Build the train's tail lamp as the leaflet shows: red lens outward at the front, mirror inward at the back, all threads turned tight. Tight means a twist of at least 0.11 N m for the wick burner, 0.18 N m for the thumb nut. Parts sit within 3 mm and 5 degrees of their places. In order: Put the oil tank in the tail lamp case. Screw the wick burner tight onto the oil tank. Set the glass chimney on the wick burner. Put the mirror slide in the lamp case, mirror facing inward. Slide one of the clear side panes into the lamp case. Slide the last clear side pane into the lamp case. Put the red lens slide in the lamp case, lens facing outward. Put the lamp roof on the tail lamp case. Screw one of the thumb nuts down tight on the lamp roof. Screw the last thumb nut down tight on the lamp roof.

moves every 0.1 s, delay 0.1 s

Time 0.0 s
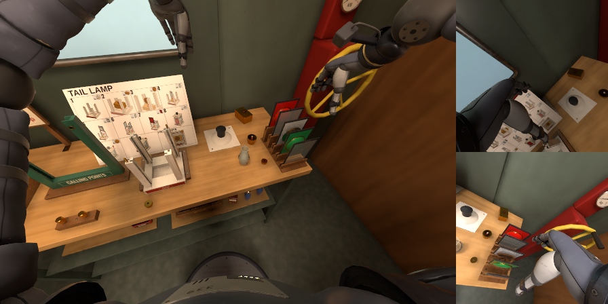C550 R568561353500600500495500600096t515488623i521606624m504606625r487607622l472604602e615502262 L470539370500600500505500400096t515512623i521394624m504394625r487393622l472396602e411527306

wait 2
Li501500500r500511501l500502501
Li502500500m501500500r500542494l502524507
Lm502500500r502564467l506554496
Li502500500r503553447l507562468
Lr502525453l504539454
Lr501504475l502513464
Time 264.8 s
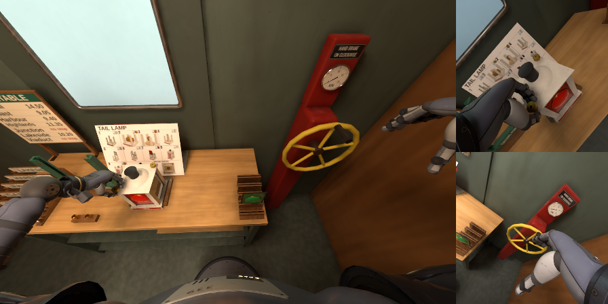C550 R596561307500600500495500600096t515488623i521606624m504606625r487607622l472604602e636568240 L384645322501600500482500402023t517472624i523434625m506433625r490460561l479460556e372595221

L499499500500449501500t498497500i500502501m500500501e534542506
L500499500500447501500m499500500
L501500501500477500500t500498499i500500499m500502499r500500501
L501500501500521501500t501494498i500503498m500504498r500500499l500499499
L499501499499547501500t501489497i499504499m500506498r500500497l501500497
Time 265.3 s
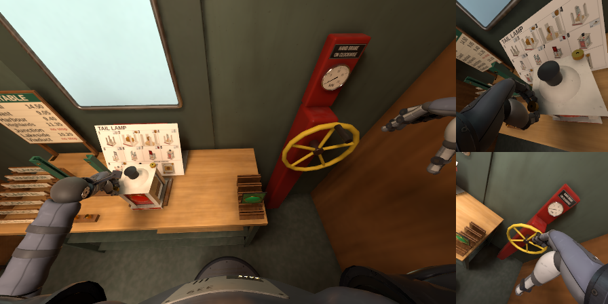C550 R596561307500600500495500600096t515488623i521606624m504606625r487607622l472604602e636568239 L384645323500600500544500410021t515470624i523434625m506433625r490460566l479461559e387614222

L499500498500552500500t501488497i499505499m500506498
L498500500500551499500t499489497m500507498r500500497l501499497e469459505
L499500501500549499500r500500497l501500497
L500500501500548500500r500500497e486482523
L500500501500551500500t498490497r500500497l500500498
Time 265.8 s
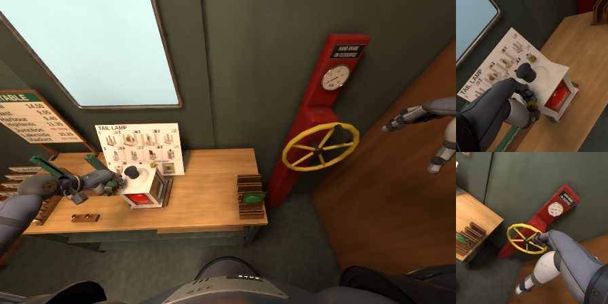C550 R596561307500600500495500600096t515488623i521606624m504606625r487607622l472604602e636568240 L384645322500600499456499410018t517468624i523436625m506434625r490460562l479461555e371594222

L500500501500554499500t498492498i500503500m500504499
L500500501500555499500t499497499i500501500m500501500r500500501l500499500
L501499501500549499500t501500500i500499500m500499500l500500501
L502500501500511499500t500501500i500497500m500497500
L502500501500470499500
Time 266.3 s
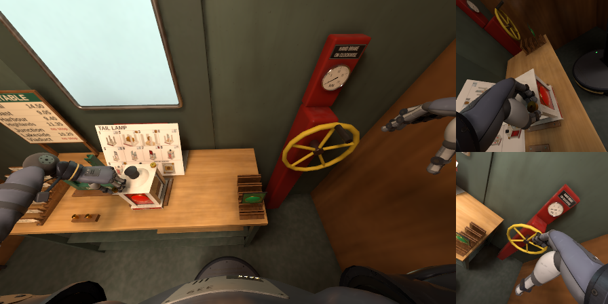C550 R596561307500600500495500600096t515488623i521606624m504606625r487607622l472604602e636568240 L384645323500600500403500476020t518470624i523436625m506434625r491460561l479460554e370592242

L501500498500450500500m500499500e496494456
L500499498501447500500i500501500
L501499500501447500500t500498499e508509462
L502499502500449500500t500501500i500501500r500500501l501500501e524534471
L501500501500449500500m500501500e531543480
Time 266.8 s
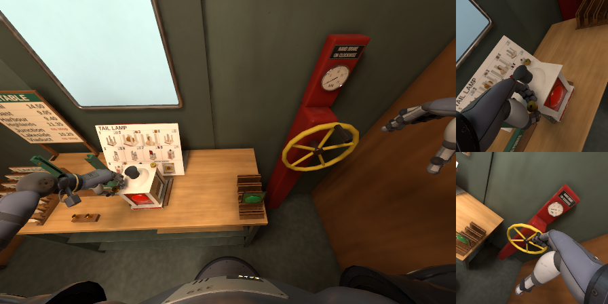C549 R596561307500600500495500600096t515488623i521606624m504606625r487607622l472604602e636568240 L384645323500600500459500409022t517470624i523434625m506432625r491460561l479460555e370592225

L500500501500448500500
L499500500500447500500t498502500i500503500m500504500r499500504l500500504e534541503
L500499500500445500500m500505500
L501500500500469500500i500499500m500505500
L501501501499513501500t500497499i500501499m500501499l500500501
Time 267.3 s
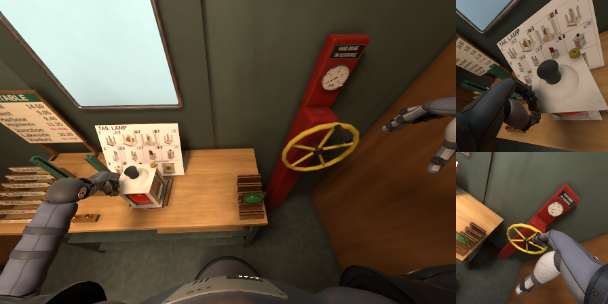C550 R596561307500600500495500600096t515488623i521606624m504606625r487607622l472604602e636568240 L384645323501600501550500413023t515473624i524435625m506434626r490460565l479461559e388614222

L500501499499544501500t501491498i499503499m500503498r500499498l500500498
L500500498500552500500t501486497i499506499m500505497r500500497
L500500499500551499500i499506499m500506498l501500497e468460503
L500500500500550499500i499507498m500507497r500500497
L501500501500551500500t500491498i499508498r500500497l501499498e483479523
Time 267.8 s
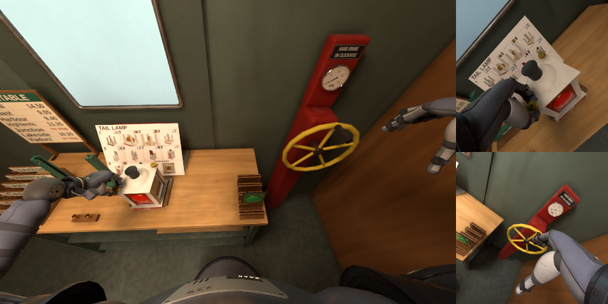C549 R596561307500600500495500600096t515488623i521606624m504606625r487607622l472604602e637568240 L384645323500600500476500403018t516468623i523435625m506435625r490460563l479461557e376600220

L501500501500553500500l500500498
L501500500500555499500t500492498i500505499m500505499
L501500500500556499500t500496499i500501500m500501500r500500501l500501500
L501499500500549499500t500499499i500498500m500498500l500500501
L501499500500510500500t501501500i500496500m500497500
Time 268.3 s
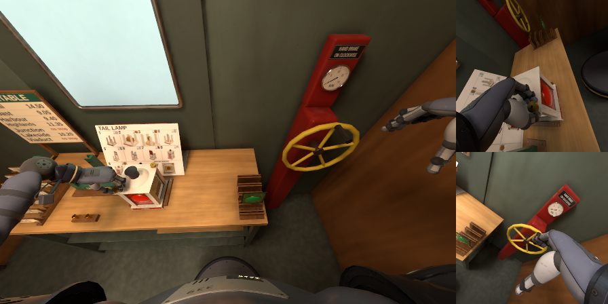C550 R596561307500600500495500600096t515488623i521606624m504606625r487607622l472604602e637568240 L384645323500600500406500467019t516471624i523437625m506436625r490460561l479461555e371593239

L501500500500468501500i500497500e497499470
L501500498500449500500
L501499498501446500500t500498499e501499455
L501499500501447500500t500498499e515518462
L500500501501448500500e528537471
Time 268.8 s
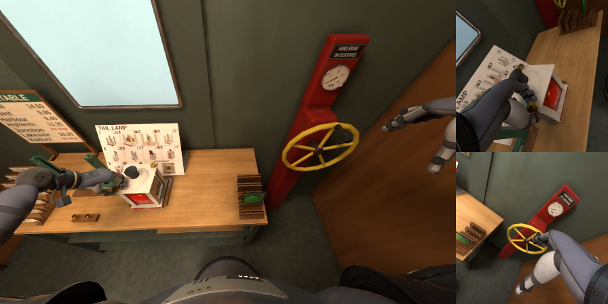C549 R596561307500600500495500600096t515488623i521606624m504606625r487607622l472604602e636568241 L384645323500600499442499418023t516471624i523434625m506433625r490460562l478460556e370593229

L499500501500448501500e531540481
L499499501500447501500t499503501r500500502l501500502
L499499500501446501500i500504500m500504500r500500504l500501504
L499499500500444501500t499503501
L500499501500457501500t500501500i500499500m500499500l500500502
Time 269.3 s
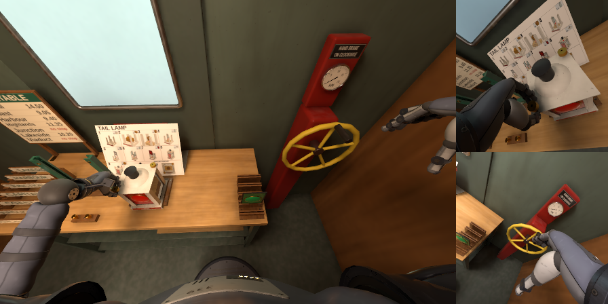C550 R596561307500600500495500600096t515488623i521606624m504606625r487607622l472604602e636568240 L384645323501600500535500407024t515473624i524434625m506433625r490460565l479461558e386612220

L500499501500480501500t500494499i499501499m500501499r500499500l501500500
Lt501489497i499503498m500504498r500500497l501499498
L500500498500500500500t501485497i499506499m500506498l501500497
Lt501490497i500505499r500500497
L499501500500515500500t500491498r500500497l501500498
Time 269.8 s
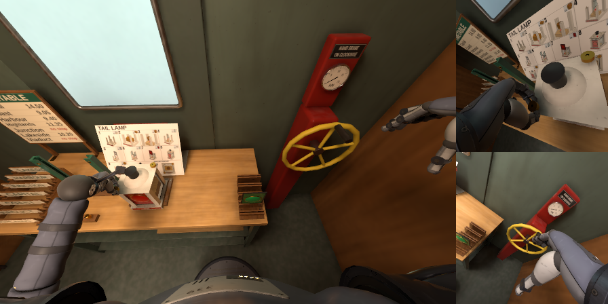C550 R596561307500600500495500600096t515488623i521606624m504606625r487607622l472604602e636568240 L384645323500600500560500420019t516469624i523434625m506434625r490460563l479461557e393619225

L499501501499537500500t500491497i499507498m500506498r500500497l501500498e475475483
L499501500499551500500t500490497l500500498
L498501501500554500500t500489497r500500497l500500498
L498501501501554499500l500500498e467462504
L499501501501552499500
